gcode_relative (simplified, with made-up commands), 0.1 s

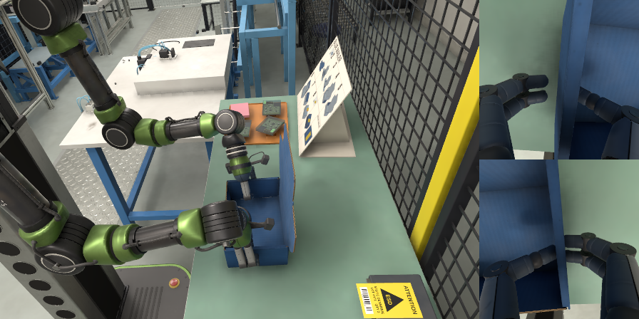R 534 -160 46, 21 0 -98, 0 -100 0, 3, tips 0 -9 126, 12 12 131, -12 12 131. L 537 78 26, 21 0 -98, -1 -100 0, 27, tips 0 23 129, 12 -21 130, -12 -22 131. Base. Camera 577 -667 788, -7 77 -64, 100 0 -10

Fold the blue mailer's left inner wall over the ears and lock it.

T1 G91 G1 X0.0 Y0.0 Z0.0 A0.0 B0.0 C0.0 S0.0
T1 M100 (thumb) 0.0 -6.1 4.5
T1 M100 (index) 0.0 5.0 2.0
T1 M100 (middle) 0.0 5.5 2.5
T2 G91 G1 X-0.5 Y-0.3 Z16.5 A0.0 B0.0 C0.0 S29.9
